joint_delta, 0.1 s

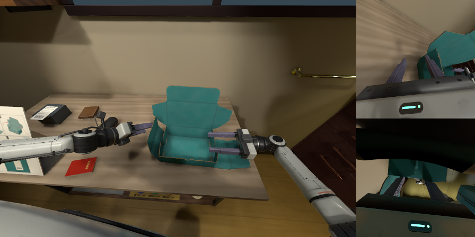R joints 33 28 -35 63 125 -81 84, 481 -67 88, -9 99 -11, -100 -9 2, 72. L joints 51 80 -85 124 0 -21 126, 495 247 95, 76 -39 -51, 7 -73 68, 64. Torso joints 374. Base. Head 12 45. Camera 148 17 546, 69 15 -71, 21 -98 0

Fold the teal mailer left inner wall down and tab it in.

R508489493471489488477496 L486457519509488465527500 B500500500 E500500
